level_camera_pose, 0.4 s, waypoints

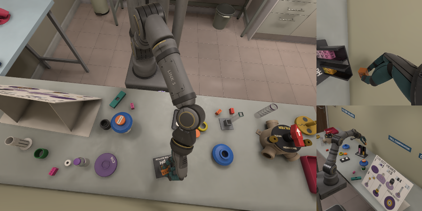R 42 511 -5, -54 82 -20, 34 0 -94, 5, tips 13 26 104, 13 49 105, 6 37 53. Base. Camera 680, 3 91 42, 100 -3 0
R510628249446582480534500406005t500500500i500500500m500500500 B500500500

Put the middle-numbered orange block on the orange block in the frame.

R512632252444582488520499402000t501513496i502487495
